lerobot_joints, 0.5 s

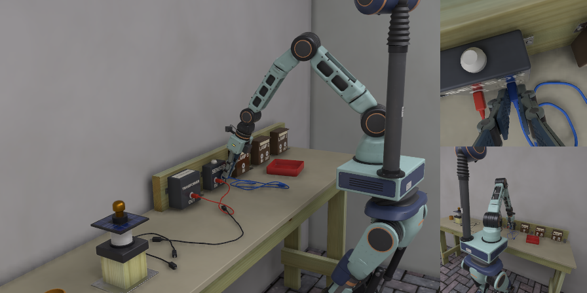R joints -24 38 -12 108 11 10 1, 605 130 69, 42 3 -91, 9 -100 1, 13. Torso joints 374. Base. Camera -610 1681 704, 61 -75 -26, -78 -62 -3
{"j1.pos": -24.2, "j2.pos": 38.2, "j3.pos": -11.7, "j4.pos": 107.9, "j5.pos": 11.0, "j6.pos": 10.2, "j7.pos": 0.9, "grip.pos": 9, "t1.pos": 374.0, "forward.pos": 0.0, "left.pos": 0.0, "turn_left.pos": 0.0}

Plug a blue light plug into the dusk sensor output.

{"j1.pos": -24.1, "j2.pos": 38.1, "j3.pos": -11.6, "j4.pos": 108.2, "j5.pos": 11.0, "j6.pos": 10.0, "j7.pos": 0.8, "grip.pos": 30, "t1.pos": 374.0, "forward.pos": -0.3, "left.pos": -0.1, "turn_left.pos": 0.0}
